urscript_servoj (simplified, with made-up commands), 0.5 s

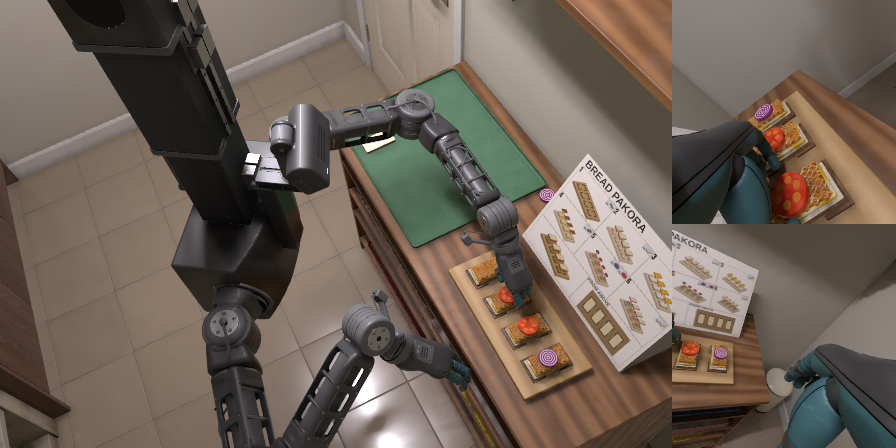R joints 91 68 -59 128 -102 95 -124, 451 -252 1134, 0 0 -100, 100 0 0, 96, tips 15 -12 123, 21 106 124, 4 106 125, -13 107 122. L joints 75 37 -84 91 79 -51 -2, 588 64 863, -1 1 -100, -57 82 1, 37, tips 15 -11 113, 15 -83 114, 6 -43 74, -10 -41 66. Torso joints 282. Base. Camera 541 -691 2404, -23 49 -84, 97 21 -14
right: servoj([1.5909, 1.1872, -1.0326, 2.2315, -1.7773, 1.6651, -2.1688])
right: rq_move(0)
right: set_thumb([0.015, -0.012, 0.123])
right: set_index([0.021, 0.106, 0.124])
right: set_middle([0.004, 0.106, 0.125])
right: set_ring([-0.013, 0.107, 0.122])
left: servoj([1.3062, 0.6455, -1.4704, 1.5813, 1.3806, -0.8826, -0.0418])
left: rq_move(156)
left: set_thumb([0.015, -0.011, 0.113])
left: set_index([0.015, -0.083, 0.114])
left: set_middle([0.006, -0.043, 0.074])
left: set_ring([-0.010, -0.041, 0.066])
set_torso([0.282])
set_base([0.000, 0.000, 0.0000])

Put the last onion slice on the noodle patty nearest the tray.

right: servoj([1.5919, 1.1867, -1.0321, 2.2301, -1.7767, 1.6662, -2.1699])
left: servoj([1.3442, 0.9373, -1.4786, 1.8908, 1.2778, -0.9112, 0.2333])
left: rq_move(158)
left: set_thumb([0.015, -0.012, 0.112])
left: set_index([0.015, -0.082, 0.113])
left: set_middle([0.006, -0.043, 0.073])
